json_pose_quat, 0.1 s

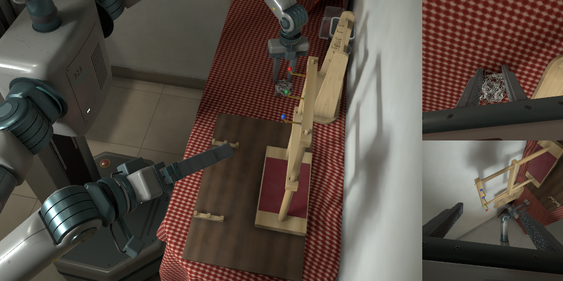R 501 -291 458, 58 75 -33, -61 12 -78, 128. L 618 407 14, 0 0 -100, 94 34 0, 41. Base. Camera 616 -713 1113, -13 58 -80, 97 22 0
{"right": {"position": [0.501, -0.291, 0.458], "rotation": [0.577, -0.663, 0.476, -0.021], "gripper": 0.128}, "left": {"position": [0.618, 0.407, 0.014], "rotation": [0.000, -0.576, -0.818, 0.001], "gripper": 0.041}, "base": [0.000, 0.000, 0.000]}

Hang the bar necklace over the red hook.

{"left": {"position": [0.618, 0.407, 0.018], "rotation": [0.000, -0.576, -0.817, 0.000], "gripper": 0.040}}
